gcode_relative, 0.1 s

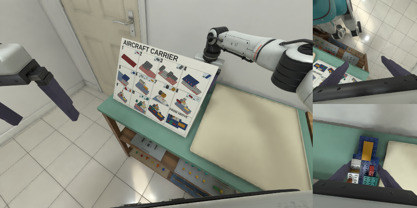R 636 -292 35, 0 0 -100, -58 -81 0, 95. L 340 250 244, 0 0 -100, 0 100 0, 128. Base. Camera 147 -7 496, 64 -6 -77, -9 -100 0

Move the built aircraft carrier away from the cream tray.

T1 G91 G1 X0.6 Y0.5 Z-1.9 A0.0 B0.0 C0.0 S82.1
